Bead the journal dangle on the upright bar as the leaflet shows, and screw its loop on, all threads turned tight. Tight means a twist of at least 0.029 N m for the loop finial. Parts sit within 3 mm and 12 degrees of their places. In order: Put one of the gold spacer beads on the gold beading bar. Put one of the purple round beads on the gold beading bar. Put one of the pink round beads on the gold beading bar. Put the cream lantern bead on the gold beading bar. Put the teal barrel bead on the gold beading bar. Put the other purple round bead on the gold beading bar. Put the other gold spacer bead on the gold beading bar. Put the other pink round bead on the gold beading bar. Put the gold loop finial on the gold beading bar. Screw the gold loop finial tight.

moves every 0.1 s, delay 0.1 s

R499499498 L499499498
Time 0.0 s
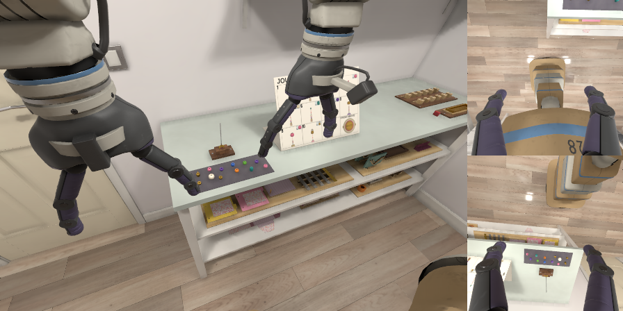C543 R529556321500600500408500462126t500426646i500574647e580486302 L466555286500600500592500538126t500575646i500426647e426482246

R500496498 L499496498
R500488498e499491500 L500489498e501492502
R500480498e499482500 L500481498e500484503
R499476498e499478500 L500476498e501480503
R499477498e498478500 L499476499e501481502
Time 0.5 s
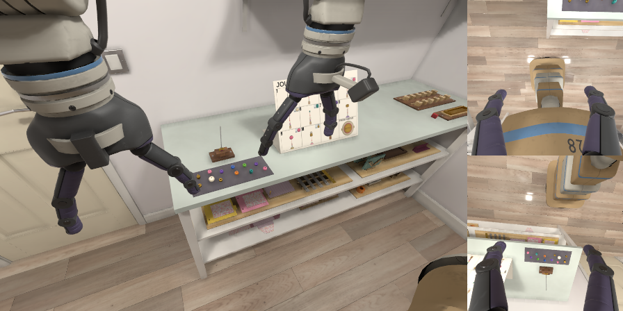C543 R529555321500600500408500462126t500426646i500574647e579486301 L466554286500600500592500538126t500575646i500426647e426482247

R499481498e499481502 L499482499e499483504
R500489499e500489503 L499489499e499490505
hold
hold
hold
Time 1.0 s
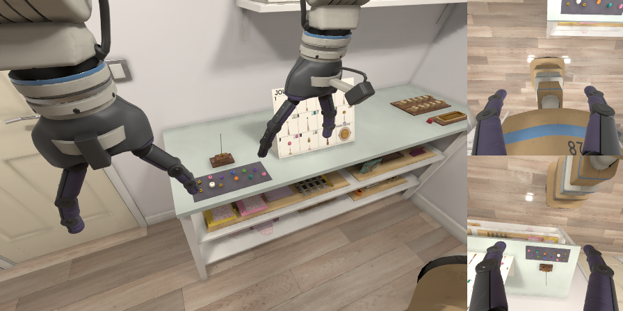C543 R529556322500600500408500462126t500426646i500574647e580487302 L466556287500600500592500538126t500575646i500426647e426484248

hold
hold
R499498498 B503499503
B509496511
B518493520
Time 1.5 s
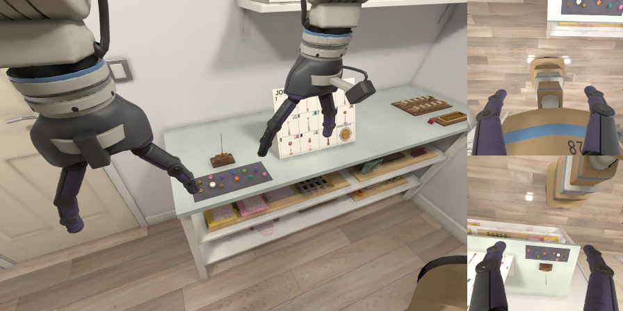C543 R528556322500600500408500462126t500426646i500574647e579487303 L466555287500600500592500538126t500575646i500426647e426484250

B527491529
L499500501 B534489537
B538487542
B540486545
B539486544
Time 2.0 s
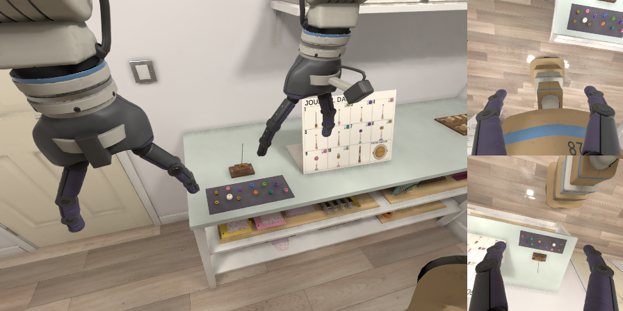C543 R528556322500600500408500462126t500426646i500574647e579487302 L466556287500600499592500538126t500575646i500426647e425484248

B537487541
B532489535
B523492525
B515495516
hold
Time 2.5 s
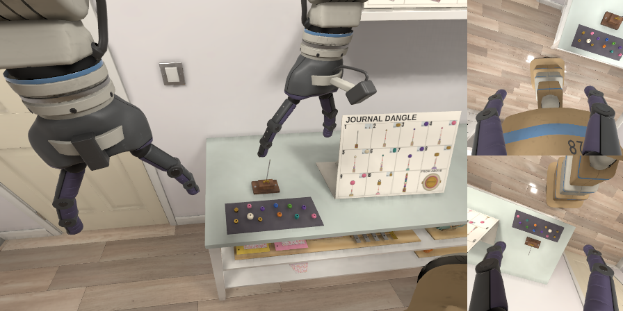C543 R529556321500600500407500462126t500426646i500574647e580486301 L466555286500600500592500538126t500575646i500426647e425483247

hold
hold
hold
hold
hold
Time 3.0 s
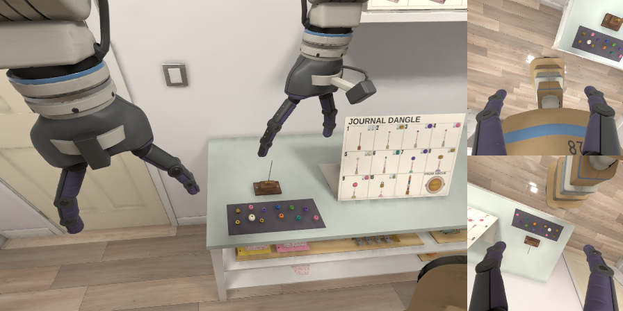C543 R529556322500600500408500462126t500426646i500574647e579487302 L466555287500600500592500538126t500575646i500426647e426484249

hold
hold
hold
hold
hold
hold
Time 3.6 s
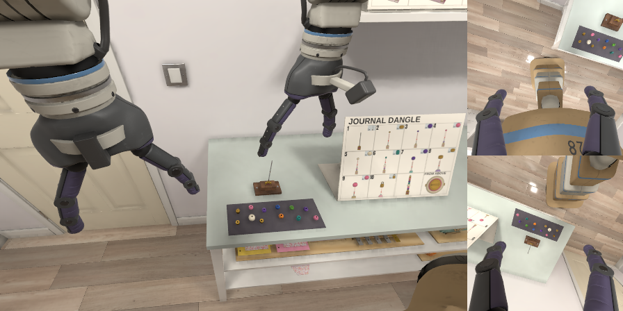C543 R529556322500600500408500462126t500426646i500574647e579487302 L466555287500600500592500538126t500575646i500426647e426484248

hold
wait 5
R501498500
R504498502501502500500
R509497505502504501500
R514495508503506501500
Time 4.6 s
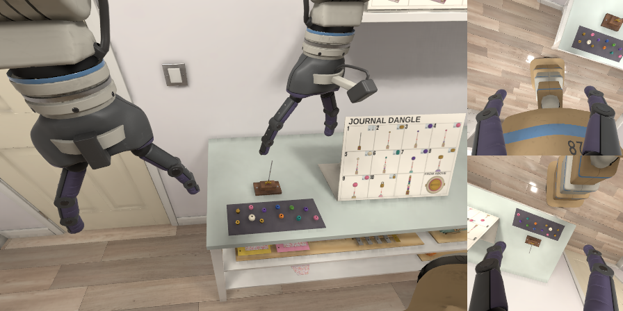C543 R531556323499600501406500465126t500426646i500574647e581487302 L466555287500600500592500538126t500575646i500426647e426484248

R519494511504507501500e514496489
R523493512504509501500e517496486
R528493513504510502500e520499486
R533494514505511503500e524502485
R537495514505513503500e527503483
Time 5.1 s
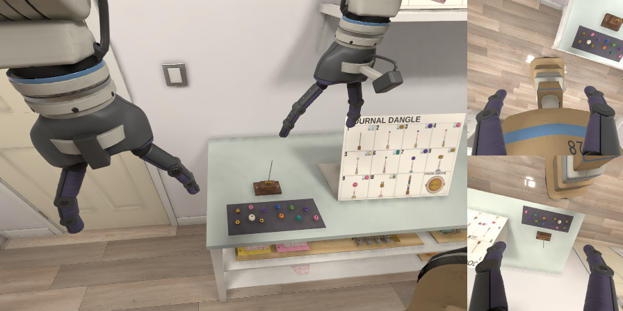C543 R545553331496600508402498481126t500426646i500574647e592486294 L466555287500600500592500538126t500575646i500426647e426484248

R540497512504514504500e529506482
R542500510503514505500e531510481
R544504507503514506500e533514480
R542509504502513507500e533518481
R539515501501513508500e532523483
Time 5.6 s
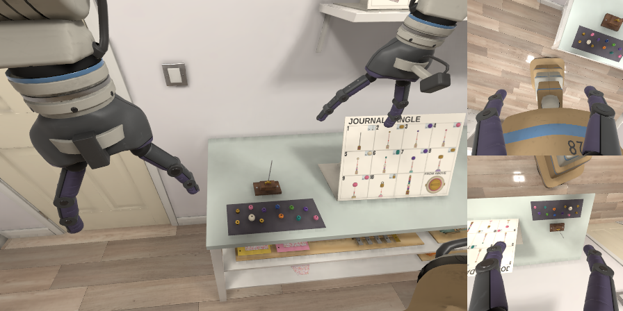C543 R567555336487598515401486506126t500426646i500574647e610493283 L466555287500600500592500538126t500575646i500426647e425484249

R535522499499512509500e531529485
R528528497498510510500e529533488
R520534496497508511500e526537491
R509538494496505511500e522540496
R498541493495502511500e517542502
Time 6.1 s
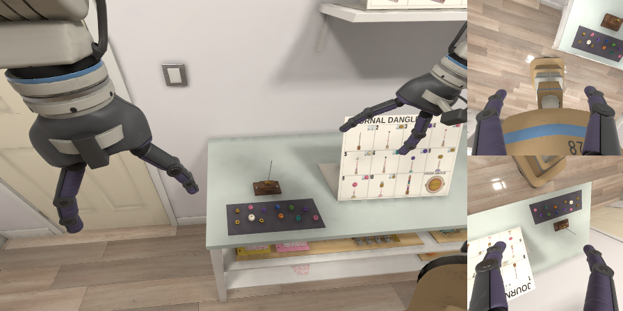C543 R579572335469594514409467523126t500426646i500574647e625512277 L466555287500600500592500538126t500575646i500426647e425484249

R488541494495499511500e512542507
R478542493495496510500e507543513
R469539492495493509500e500540519
R462535491495490507500e495535524
R459531491496488505500
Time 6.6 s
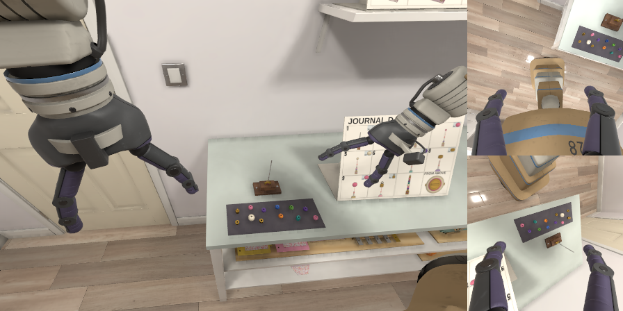C543 R566593332452588501414452518126t500426646i500574647e627533285 L465555287500600500592500538126t500575646i500426647e424484248

R456527489498487504500e486527529 Le503500500
R456523489499485502500e483519530
R457520488501483499500e478512534
R462518488502483497500e476506533
R471513490503484495500e476498530
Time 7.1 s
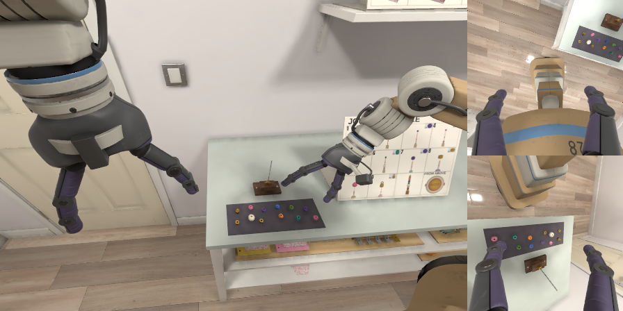C543 R544607327453587486413451494126t500426646i500574647e618543301 L466556287500600500592500538126t500575646i500426647e425484248

R478510492504484493500e475490528
R485509494505485492500e476486524
R491507496506487491500e476484519
R497505500507488490500e478482517
R502504502507489490500e478479513
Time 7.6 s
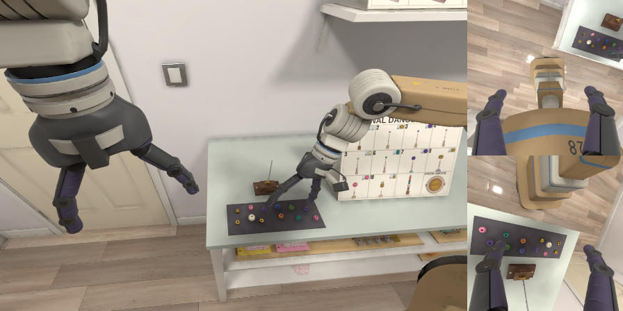C543 R538612326471594484412467466126t500426646i500574647e605535313 L466555287500600500592500538126t500575646i500426647e425483248

R505502505507491489500e480479512
R508499507507492489500e483478509
R510498508507493490500e485478506
R512498508507495491500e487481503
R511496508506496492500e489482502
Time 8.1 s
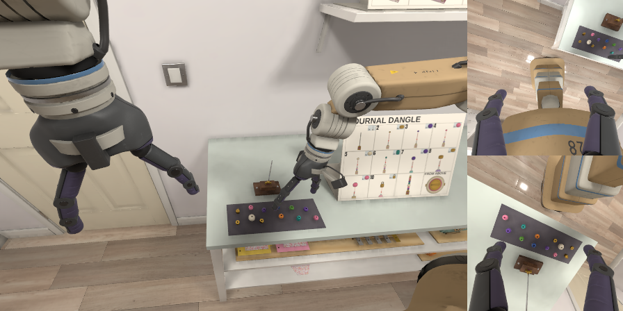C543 R543612330490599493413488451126t500426646i500574647e597524317 L466555287500600500592500538126t500575646i500426647e425483248

R510495507505497493500e489486502
R508495506504498494500e492488501
R506496504503498495500e494491501
R504497502502499497500e495495501
hold
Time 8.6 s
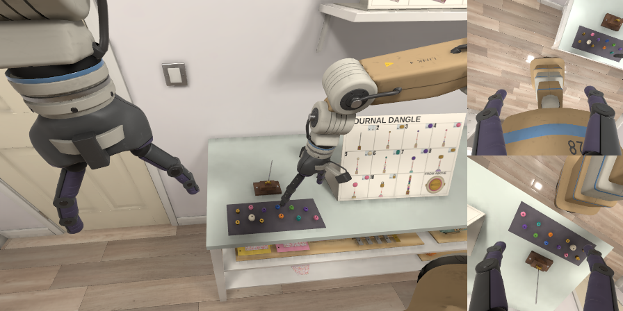C543 R548611334500600499415499447126t500426646i500574647e594519317 L466555287500600500592500538126t500575646i500426647e425483248

hold
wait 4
R499497497
hold
hold
R499498499501500500500t500501500i500499500
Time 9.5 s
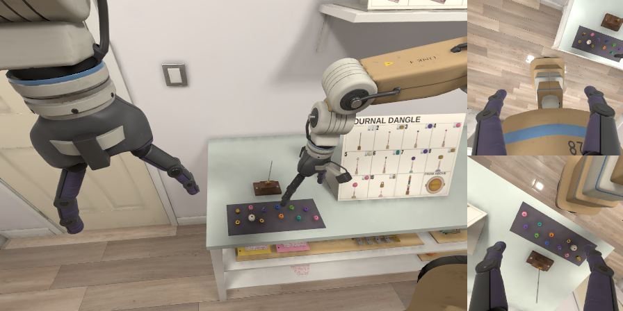C543 R548611333500600499415500447126t500426646i500574647e593518317 L466556287500600500592500538126t500575646i500426647e425484248

R497499499t500512500i500488500
R494501498502500500500
R490502497502500501500t500511500i500489500
R487503497503500502500t500507499i500490499
R485504498504500502500t500506500i500489500
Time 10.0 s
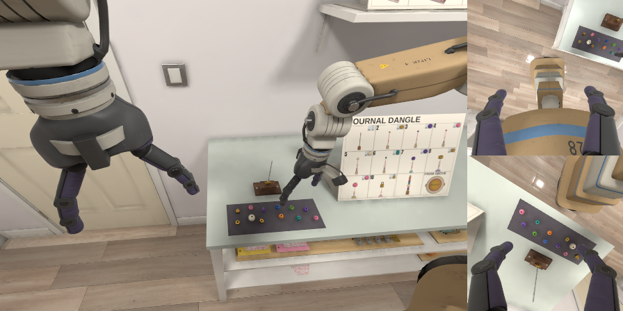C543 R544612333499600503415500448104t500439646i500560647e591519319 L466556287500600500592500538126t500575646i500426647e425484248

R485506497504500502500t500505500i500489500
R484507496504500503500t500506500i500488500
R483507497504500503500t500507500i500489496
R484508497504500503500t500508500i500489492
R484509497504500503500t500508500i500487485
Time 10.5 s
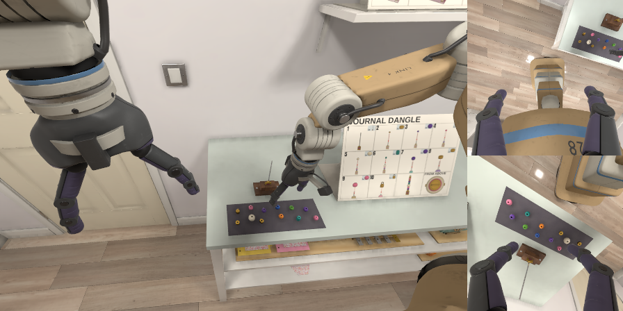C543 R536617333494599510415501448076t500449646i500541644e586521322 L466556287500600500592500538126t500575646i500426647e425484248

R485510497504500503500t500508498i500488487
R486511497504500503500t500508494i500489491
R487510498504499503500t500508491i500490496
R488511498504500503500t500509488i500490499
R489512498504500503500t500511489i500495500
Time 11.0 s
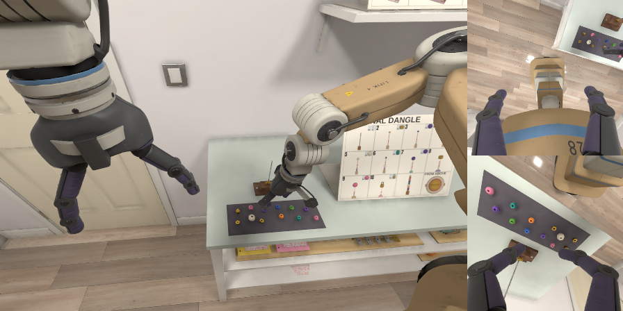C543 R528623333489598517415500447045t500463637i500525630e580526325 L466556287500600500592500538126t500575646i500426647e425484248

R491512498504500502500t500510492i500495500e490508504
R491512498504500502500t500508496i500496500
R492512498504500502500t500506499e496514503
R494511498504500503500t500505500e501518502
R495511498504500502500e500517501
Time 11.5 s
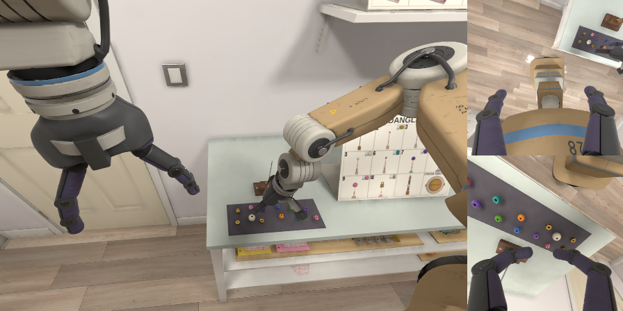C543 R524630333486596524415500447027t500475630i500519630e577532326 L466555287500600500592500538126t500575646i500426647e426483248

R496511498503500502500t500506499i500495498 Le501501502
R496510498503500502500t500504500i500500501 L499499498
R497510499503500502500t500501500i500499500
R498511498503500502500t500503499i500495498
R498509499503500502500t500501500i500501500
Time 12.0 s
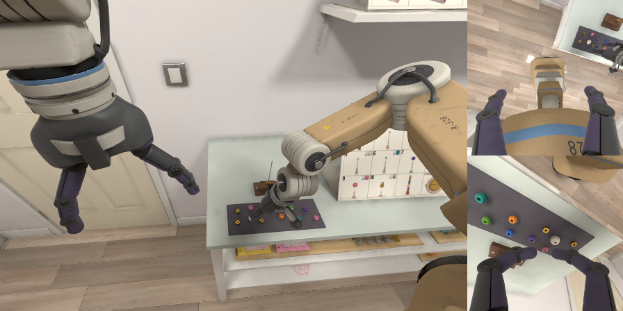C543 R522637333483594529415500448020t500480630i500516630e576539327 L466556287500600500592500538126t500575646i500426647e425484248

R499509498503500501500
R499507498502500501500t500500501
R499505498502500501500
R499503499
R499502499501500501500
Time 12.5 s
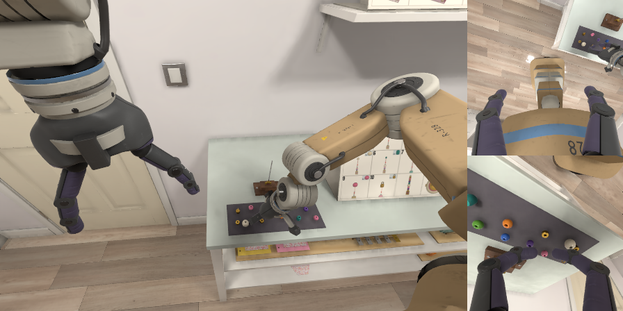C543 R522641333481593532415501448020t500481630i500518630e576543327 L466555287500600500592500538126t500575646i500426647e425484248

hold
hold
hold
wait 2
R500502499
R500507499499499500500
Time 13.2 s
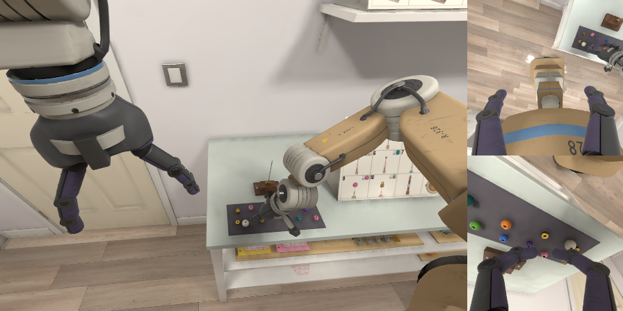C543 R522642333480593532415500447020t500481630i500518630e577544327 L466555287500600500592500538126t500575646i500426647e425484248

R499512499
R499514498500500500500e502516498
R500512499e504517497
R500509499t500506500i500495500e505514497
R500505499
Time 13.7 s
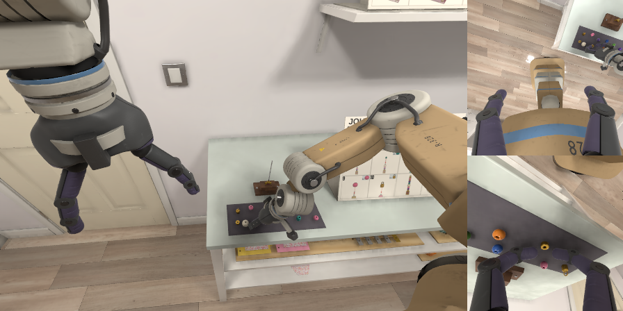C543 R522649333480593532415500447019t500482630i500517630e578551326 L466555287500600500592500538126t500575646i500426647e425484248

R500502499
Rt500503500i500495500
Rt500503500i500495500
R499498498t500498500i500500501
Rt500500498i500498498
Rt500501498i500496497
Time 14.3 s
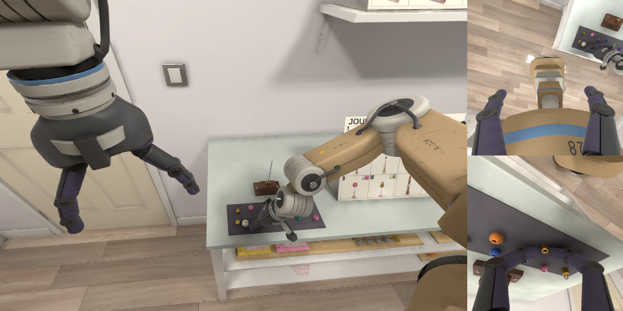C543 R522650333480593532415500447009t500486630i500512631e578552325 L466556287500600500592500538126t500575646i500426647e425484249

R500499499t500503498i500495497
hold
Ri500497499
Rt500502500i500498500
R500495499
R500491499
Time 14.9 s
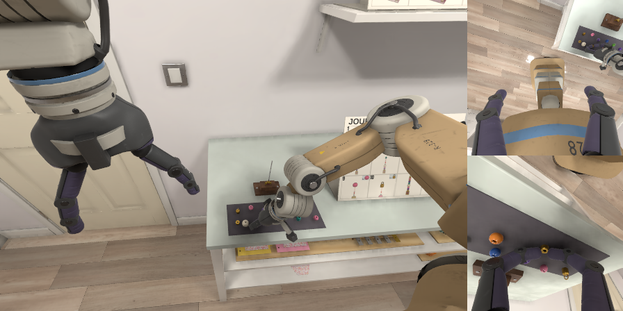C543 R522650333480593532415500447008t500487629i500511630e579552325 L466556287500600500592500538126t500575646i500426647e425484249

R499486501i500497499
R500481503500499500500
R502475510500497500500
R504471518500496500500
R506467523500496500500
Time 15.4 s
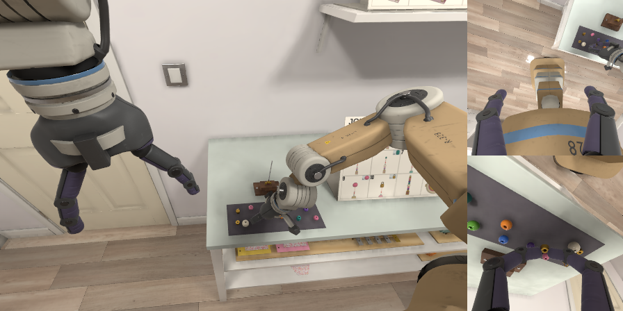C543 R523641336479593531417500445007t500487630i500511631e583544325 L466556287500600500592500538126t500575646i500426647e425484249

R507463527500496500500
R507462529500496500500e514475495
R507464530500496499500
R507464531500496499500
R507465531500496500500
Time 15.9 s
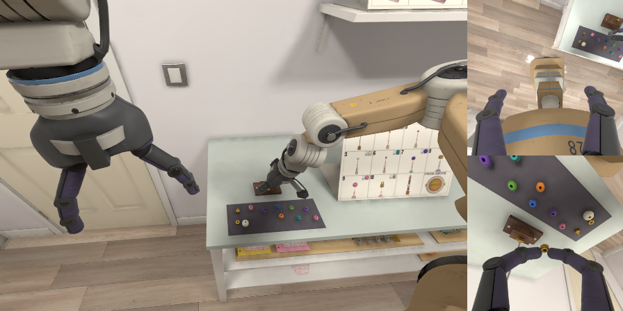C543 R527622352477593529421500439007t500487630i500511631e591532322 L466555287500600500592500538126t500575646i500426647e425484248

R508470528500497500500
R506477524501497500500
R505483520
R503490514500498499500
R501495508
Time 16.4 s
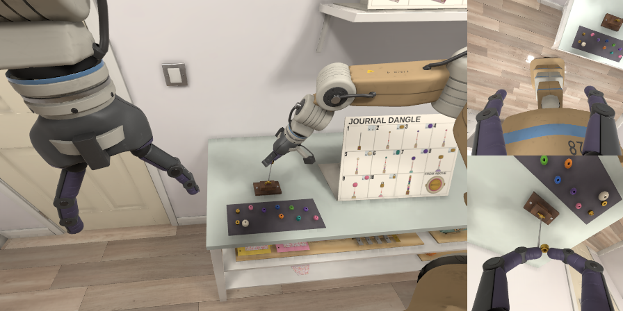C543 R530610366475593528425500434007t500487630i500511631e592528320 L466555287500600500592500538126t500575646i500426647e425484248

R501497504
R500498500501500500500
hold
hold
hold
